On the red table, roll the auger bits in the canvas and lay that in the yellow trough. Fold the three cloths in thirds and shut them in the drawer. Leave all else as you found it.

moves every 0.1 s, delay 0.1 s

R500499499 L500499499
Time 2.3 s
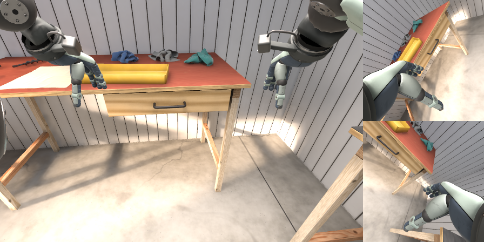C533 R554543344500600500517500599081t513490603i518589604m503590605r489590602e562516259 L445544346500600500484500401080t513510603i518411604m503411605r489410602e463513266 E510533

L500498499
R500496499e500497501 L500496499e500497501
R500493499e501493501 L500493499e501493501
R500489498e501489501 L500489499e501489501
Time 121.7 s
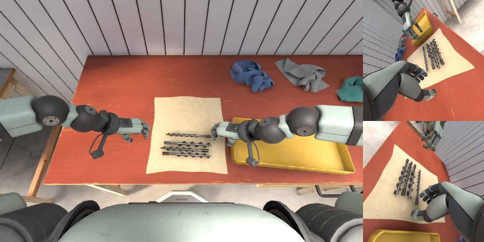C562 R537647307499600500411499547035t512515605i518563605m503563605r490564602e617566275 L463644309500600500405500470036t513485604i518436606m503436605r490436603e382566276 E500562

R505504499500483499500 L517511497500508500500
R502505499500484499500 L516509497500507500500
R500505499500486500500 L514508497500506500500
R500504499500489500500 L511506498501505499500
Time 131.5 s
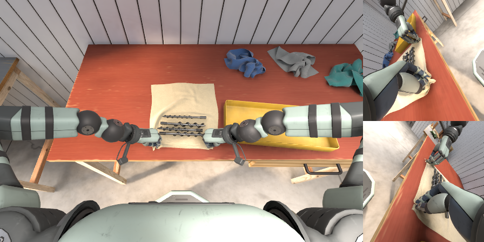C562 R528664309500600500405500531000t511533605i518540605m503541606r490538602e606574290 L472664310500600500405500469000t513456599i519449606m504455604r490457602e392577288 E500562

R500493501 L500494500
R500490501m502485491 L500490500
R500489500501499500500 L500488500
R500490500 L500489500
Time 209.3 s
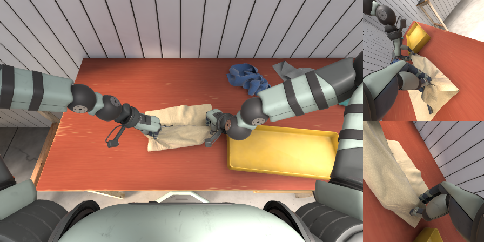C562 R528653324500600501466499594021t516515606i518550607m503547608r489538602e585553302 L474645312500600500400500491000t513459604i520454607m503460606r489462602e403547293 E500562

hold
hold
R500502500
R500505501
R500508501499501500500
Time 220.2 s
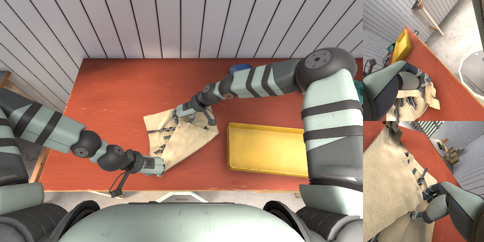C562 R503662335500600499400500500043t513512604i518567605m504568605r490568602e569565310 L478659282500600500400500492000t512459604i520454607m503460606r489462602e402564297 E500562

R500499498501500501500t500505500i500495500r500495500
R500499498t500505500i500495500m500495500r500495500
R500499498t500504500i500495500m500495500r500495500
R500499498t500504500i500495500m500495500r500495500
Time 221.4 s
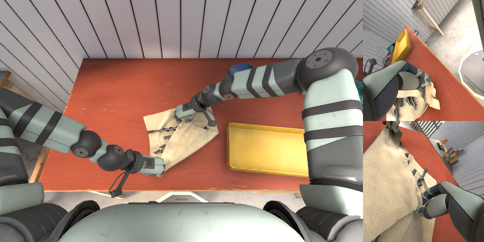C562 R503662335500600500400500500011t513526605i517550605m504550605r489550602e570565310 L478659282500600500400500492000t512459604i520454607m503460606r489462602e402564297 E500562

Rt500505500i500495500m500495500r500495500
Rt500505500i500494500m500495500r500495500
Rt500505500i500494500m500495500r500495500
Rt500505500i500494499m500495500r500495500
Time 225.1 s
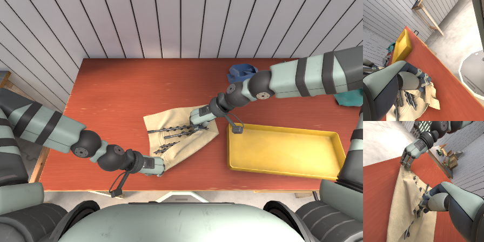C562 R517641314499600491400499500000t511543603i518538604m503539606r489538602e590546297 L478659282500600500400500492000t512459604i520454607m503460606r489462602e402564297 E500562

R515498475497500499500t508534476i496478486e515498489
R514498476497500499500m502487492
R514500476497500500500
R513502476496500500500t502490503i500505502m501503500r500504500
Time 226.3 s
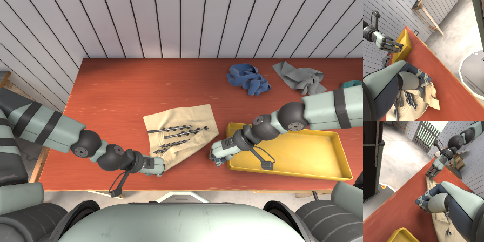C562 R532648285499597475400499501000t512543601i519540605m503541605r489542602e604552288 L478659282500600500400500492000t513459604i520454607m503460606r489462602e402564297 E500562

R506516482i502502501
R504515485500500500500
R502512488t497495501
R501507492m499500501
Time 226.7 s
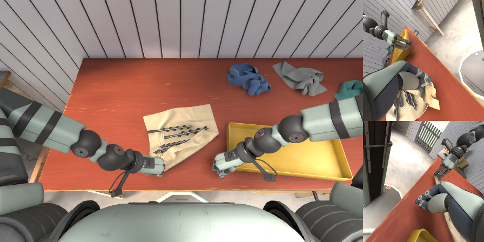C562 R535655278500597474400500500000t512543601i520540605m503541605r489542602e605557288 L478659282500600500400500492000t513459604i520454607m503460606r489462602e402564297 E500562

R500503496
R500501498t497496500
Rt497496501i501502501
Rt497496501
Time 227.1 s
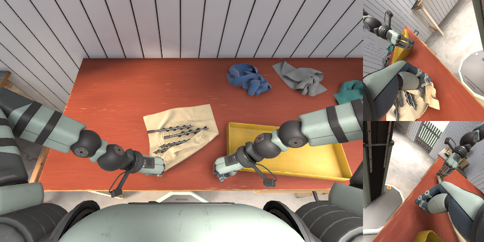C562 R535656277500597474400500500000t511543600i520540605m502541606r489542602e606558288 L478659282500600500400500492000t513459604i520454607m503460606r489462602e402564297 E500562

R499497501t497495501i502503501m501502500r500502500
R496492506502498501500t497484503i502511503m500511502r500511501
R493487512504496501500t496470503i503524504m499524502r499521501
R489483518505495501500t496465502i502529502m499526501r500523500
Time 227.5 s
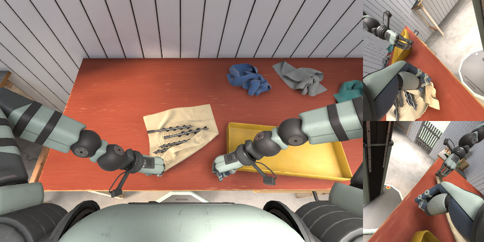C562 R533653280499597477400499498008t509530603i523550608m502550607r489551603e604555289 L478659282500600500400500492000t513459604i520454607m503460606r489462602e402564297 E500562

R486482523506494501500t499476500i500521500m501516499r501516499e490486506
R485486527507493501500t501488500i498514499m502511498r501510499
R484491529507493501500t502496500i498506498r500506499
R483497530506494501500t502499500i498504497r500504500
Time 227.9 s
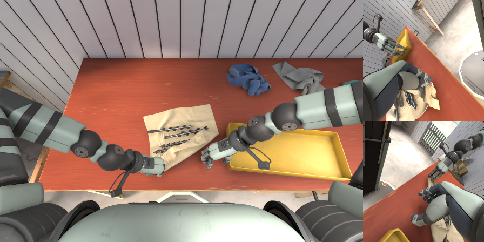C562 R528648291500599486401498488050t509507603i522570609m503570606r490569602e599551292 L478659282500600500400500492000t513459604i520454607m503460606r489462602e402564297 E500562

R483500530506494501500t502500501i497502498
R483501529506494501500i498501499
R484500528506494501500i498500500
R485500526506495500500t501501500i499499499
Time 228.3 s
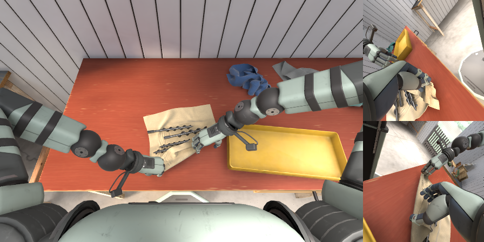C562 R521648304500600494402499480052t511507604i519571607m503571606r489571602e590550298 L478659282500600500400500492000t513459604i520454607m503460606r489462602e402564297 E500562

R487501523505496500500t501501500
R490500517504497501500
R494500511503498501500t501500501i499500500
Ri499500500
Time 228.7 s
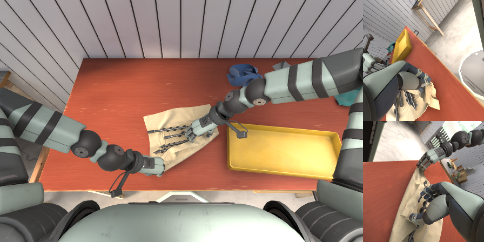C562 R517649312500600499403499475051t512508604i518571606m503571606r490571602e585550301 L478659282500600500400500492000t513459604i520454607m503460606r489462602e402564297 E500562

R500500500t501500500
hold
hold
R500500499t500501500i500498500m500498500r500498500
R501503499t500504500i500499500
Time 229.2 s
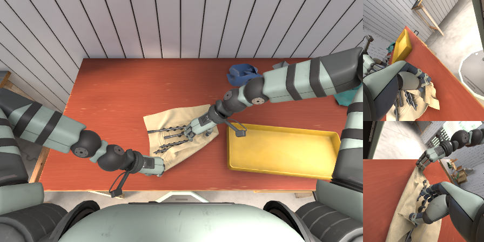C562 R517649313500600500403500475050t512508604i517570606m503571606r490571602e584550302 L478659282500600500400500492000t512459604i520454607m503460606r489462602e402564297 E500562

R501505499t501515499i500493499m500495499
R501506499t500504500i500498500m500499500
R501505499t500498500i500501500
R501505499i500503500m500501500
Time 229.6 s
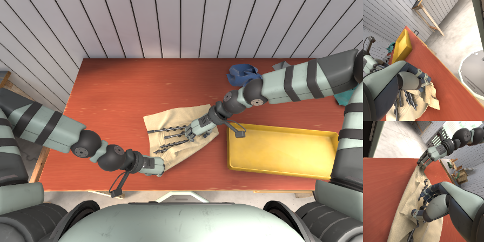C562 R517651313500600500403500475041t513514604i517567605m503568605r490569602e584552302 L478659282500600500400500492000t513459604i520454607m503460606r489462602e402564297 E500562

R501505499
R501505499
R501505499
R501505499
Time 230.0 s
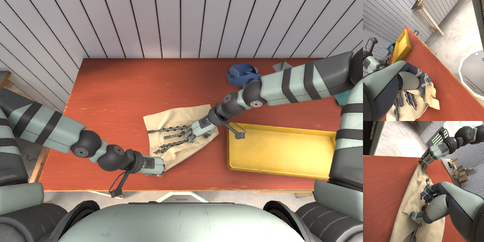C562 R517654313500600500403500475046t512510604i517569605m503568605r490569602e584554303 L478659282500600500400500492000t512459604i520454607m503460606r489462602e402564297 E500562

R501506499500499499500
R501506499
R501505498
R501505499
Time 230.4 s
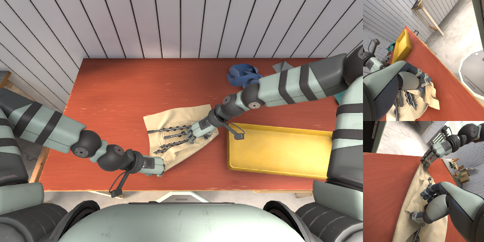C562 R518656313501600500403500474046t512510604i517569605m503568605r490569602e583555304 L478659282500600500400500492000t513459604i520454607m503460606r489462602e402564297 E500562

R501505499
R501505499
R501506499
R501506499e502508501
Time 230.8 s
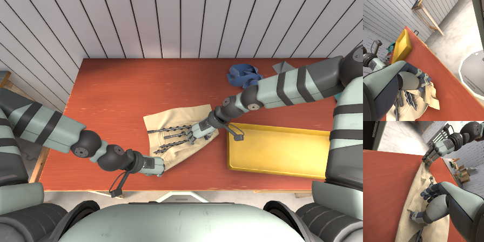C562 R518659313501600500403500474046t512510604i517569605m503568605r490569602e583557304 L478659282500600500400500492000t512459604i520454607m503460606r489462602e402564297 E500562

R501505499
R501504499
hold
hold
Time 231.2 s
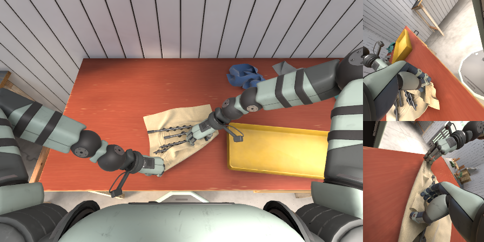C562 R518661313500600500403500474046t512510604i517569605m503568605r490569602e583559305 L478659282500600500400500492000t513459604i520454607m503460606r489462602e402564297 E500562

hold
Rt500502500i500498500m500499500r500498500
Rt500506500i500495500m500495500r500495500
R501499499
R501499499501501500500i500495500m500495500r500495500
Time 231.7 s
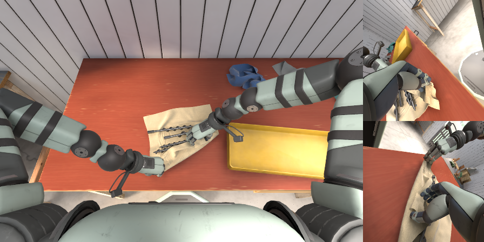C562 R518660313500600500403500474040t513513604i517566605m503566605r490566602e583559304 L478659282500600500400500492000t513459604i520454607m503460606r489462602e402564297 E500562

Rt500504500i500495500m500496500r500495500
R500499499t500504500i500495500m500496500r500494500
Rt500504500i500495500m500496500r500494500
R500499499t500504500i500495500m500496500r500494500
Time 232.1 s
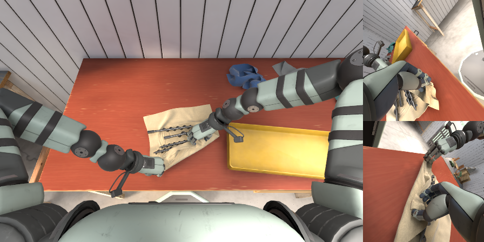C562 R519660313500600500403500475030t513518605i517561605m504561605r490560602e584559304 L478659282500600500400500492000t513459604i520454607m503460606r489462602e402564297 E500562

Rt500504500i500495500m500496500r500494500
Rt500504500i500495500m500496500r500494500
Rt500504500i500495500m500496500r500494500
Rt500504500i500495500m500496500r500494500
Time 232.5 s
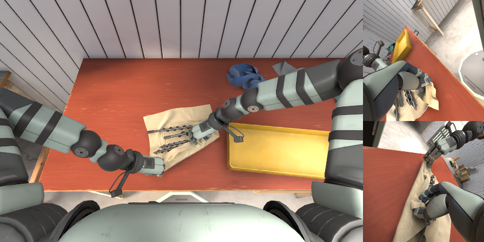C562 R519660313500600500403500475020t513522605i517555605m504556605r490553603e584559304 L478659282500600500400500492000t513459604i520454607m503460606r489462602e402564297 E500562

Rt500504500i500495500m500496500r500494500
Rt500505500i500495500m500496500r500494500
Rt500505500i500495500m500495500r500494499
Rt500505500i500494500m500495500r500494499
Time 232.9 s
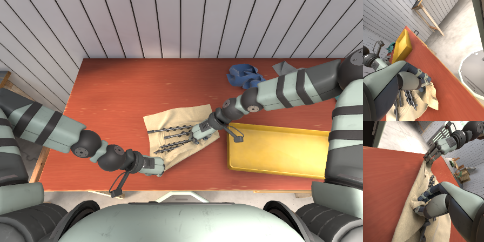C562 R519660313500600500403500475010t513527605i517549606m504551605r489546603e584559304 L478659282500600500400500492000t513459604i520454607m503460606r489462602e402564297 E500562

Rt500505500i500494500m500495500r500494500
Rt500505500i500494499m500495500r500495500
Rt500506500i500493499m500495500
Rt500506500i500494498m500495500
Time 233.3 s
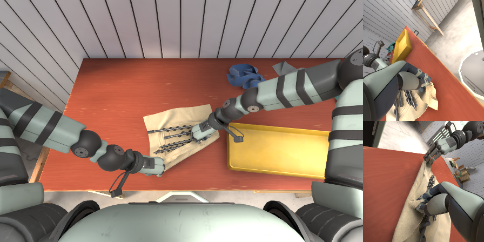C562 R519660313500600500403500475001t513531605i518544606m504545605r489539602e584559304 L478659282500600500400500492000t513459604i520454607m503460606r489462602e402564297 E500562

Rt500508499m500495500
Rt500504499m500494500
Rt502520492i499490496m500495497
Rt505535483i498482491m501491494
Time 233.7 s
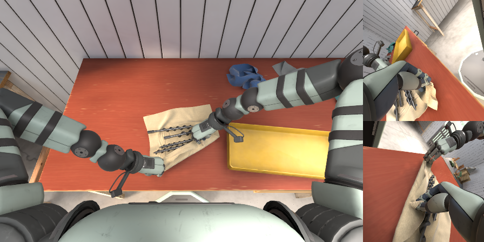C562 R519660313500600500403500475000t512532606i518543606m503541607r489538602e584559304 L478659282500600500400500492000t513459604i520454607m503460606r489462602e402564297 E500562

Rt507545472i497475486m501488491
R500499499
R501495498
R501490496500501501500
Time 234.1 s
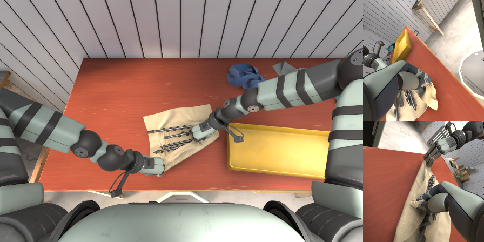C562 R519660313500600500403501475000t511536605i518544606m504543606r489538602e584558304 L478659282500600500400500492000t513459604i520454607m503460606r489462602e402564297 E500562

R503485493499502501500
R505481491498503500500
R507482488497504500500
R509486485496504500500
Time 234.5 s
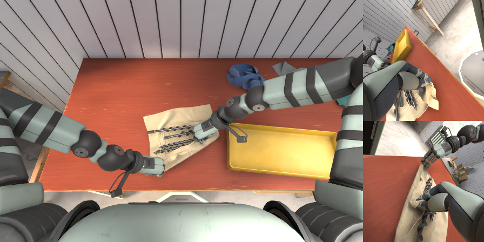C562 R520653310500600499402499478000t511536605i518544606m504543606r489538602e588553301 L478659282500600500400500492000t513459604i520454607m503460606r489462602e402564297 E500562

R510489482495504500500
R511491481495504499500
R511493481494504499500
R511495480494504500500
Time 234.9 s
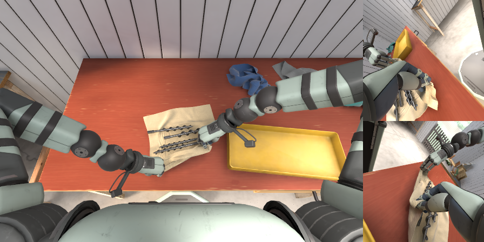C562 R524649303500600492401499484000t511536605i518544606m504543606r489538602e593551296 L478659282500600500400500492000t513459604i520454607m503460606r489462602e402564297 E500562

R511498480494504500500
R511501479495504499500
R510503481495504499500
R508503483496503499500
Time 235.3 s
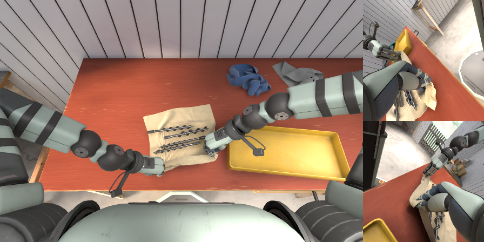C562 R528649294500599484401498490000t511536605i518544606m504543606r489538602e598551293 L478659282500600500400500492000t513459604i520454607m503460606r489462602e402564297 E500562

R506503486496502499500
R504502489497502500500
hold
R501500497
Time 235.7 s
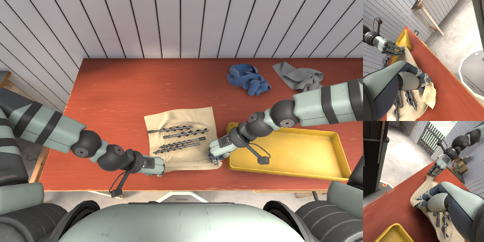C562 R531650289499598479400498493000t511536605i518544606m504543606r489538602e601552291 L478659282500600500400500492000t513459604i520454607m503460606r489462602e402564297 E500562

hold
hold
hold
R501500498500500499500 L499500499499500500500
R501502496
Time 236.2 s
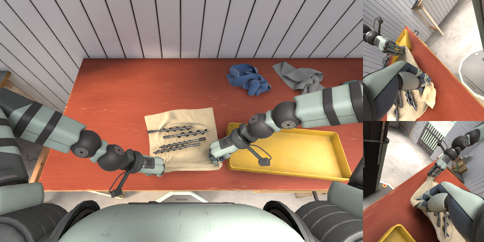C562 R531650289499598479400498493000t511536605i518544606m504543606r489538602e601552291 L478659282500600499400500492000t513459604i520454607m503460606r489462602e402564297 E500562

R501503495500501499500 L499501498498500501500
R501503494 L499501498498500501500
R502503494499501500500 L500501498498500500500
R502503494 L499500498498500500500
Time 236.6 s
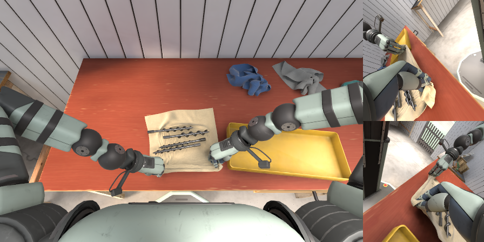C562 R531652287500598478400499495000t511537605i518544606m504543606r489538602e601553291 L477659281499600497400499492000t512459604i520454607m503460606r489462602e403563298 E500562

R502503494e504507498 L499500498498499500500
R501503494500501499500e503505499 L499501498498499500500
R501503495 L499501498498500500500
R502503495499501499500 L499501498498500500500
